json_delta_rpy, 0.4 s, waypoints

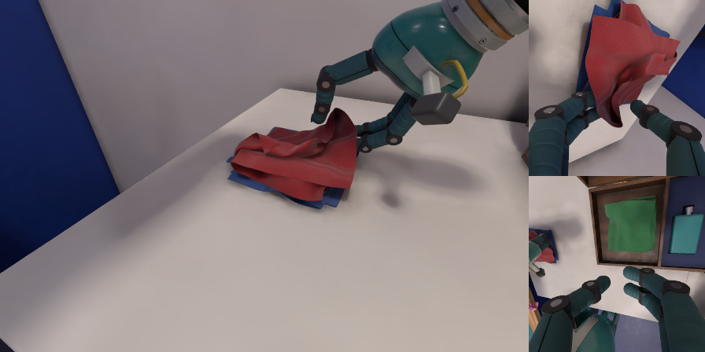R 462 -291 229, 1 31 -95, 0 -95 -31, 15, tips 0 -17 145, 12 16 147, -12 16 146. L 495 85 60, 21 59 -78, -31 79 52, 32, tips 0 25 145, 12 -24 147, -12 -24 147. Base. Head 26 35. Camera 187 38 192, 73 36 -58, 44 -90 0

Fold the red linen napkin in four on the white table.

{"right": {"thumb": {"thumb_x": 0.0, "thumb_y": -0.3, "thumb_z": 0.1}, "index": {"index_x": 0.0, "index_y": -0.7, "index_z": 0.1}, "middle": {"middle_x": 0.0, "middle_y": 0.2, "middle_z": 0.0}}, "left": {"position": {"x": -4.3, "y": -24.7, "z": 9.8}, "rotation": {"roll": -5.7, "pitch": 3.1, "yaw": -0.6}, "thumb": {"thumb_x": 0.0, "thumb_y": 0.8, "thumb_z": 0.1}, "index": {"index_x": 0.0, "index_y": -0.7, "index_z": 0.1}, "middle": {"middle_x": 0.0, "middle_y": 0.1, "middle_z": 0.1}}, "base": {"forward": -0.1, "left": 0.0, "turn_left": 0.0}}
